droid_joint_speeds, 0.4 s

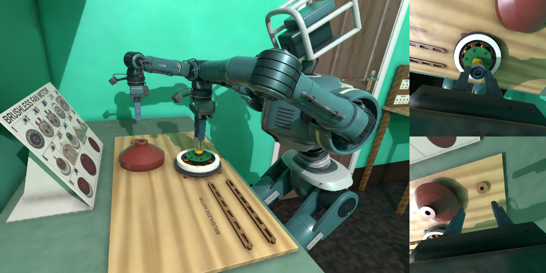R joints 102 38 -91 67 -84 100 -149, 569 -273 140, 0 1 -100, -2 -100 -1, 60. L joints 115 10 -99 97 -66 83 -97, 384 -33 136, 0 0 -100, 0 -100 0, 34. Torso joints 267. Base. Camera 611 671 431, -31 -87 -38, -95 31 5

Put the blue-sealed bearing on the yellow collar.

[0.00, 0.00, 0.00, 0.00, 0.00, 0.00, 0.00, 0.45, -0.09, -0.01, -0.07, 0.06, -0.11, -0.10, 0.05, 1.00, 0.000, 0.000, 0.000, 0.000]
